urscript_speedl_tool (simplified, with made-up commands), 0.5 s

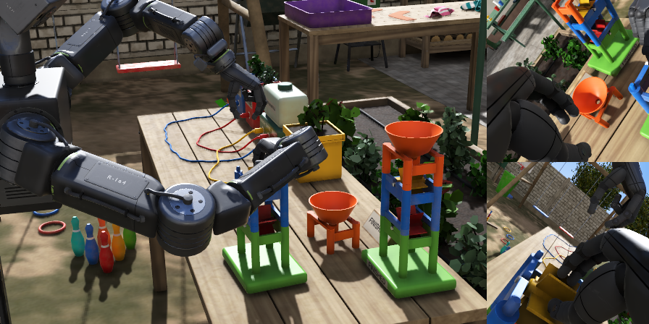R 21 553 1424, -24 86 45, -26 -50 83, 23, tips 13 23 103, 20 59 105, 5 59 105, -9 34 52, -18 33 48. L -9 468 1570, -1 100 0, -99 -1 12, 28, tips 13 -18 104, 20 -58 105, 6 -58 105, -8 -34 55, -18 -32 50. Base. Camera 795, -1 35 94, 100 4 0

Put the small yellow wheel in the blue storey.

right: speedl(in_tool([0.002, 0.003, -0.040, 0.00, 0.00, 0.00]), a=5)
right: rq_move(137)
right: set_thumb([-0.001, -0.011, 0.001])
right: set_index([0.002, 0.001, 0.001])
right: set_middle([0.000, 0.003, 0.000])
right: set_ring([0.000, 0.000, 0.003])
right: set_little([-0.001, 0.000, 0.002])
left: speedl(in_tool([-0.010, -0.023, 0.029, 0.14, 0.04, 0.07]), a=5)
left: rq_move(164)
left: set_thumb([0.001, -0.011, -0.001])
left: set_index([0.000, 0.000, 0.000])
left: set_middle([0.000, 0.000, 0.000])
left: set_ring([0.000, 0.002, 0.001])
left: set_little([-0.001, 0.000, 0.003])
set_base([0.000, 0.000, 0.000])
